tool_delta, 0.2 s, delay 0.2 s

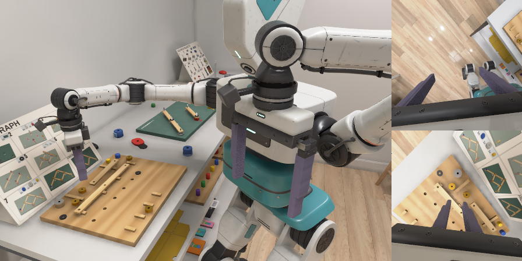R -382 545 835, 1 100 1, -38 0 93, 32. L 119 335 453, 0 100 0, -57 0 82, 128. Base. Camera 1442, -1 43 90, 100 2 0

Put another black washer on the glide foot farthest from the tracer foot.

R569432528500502500500 L500500500500500500500 B500500500
